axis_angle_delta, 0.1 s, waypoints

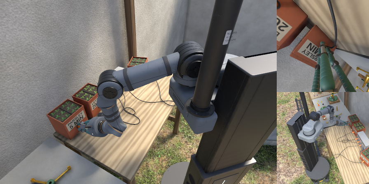R 287 627 857, 60 65 -47, -35 -32 -88, 18. Base. Camera -386 443 1590, 75 -17 -63, -26 -97 -4

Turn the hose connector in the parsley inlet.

position: 0.8 0.7 0.2; rotation: 0.82 0.57 -0.02 5.5; gripper: 0.7
base: 0.0 0.0 0.0
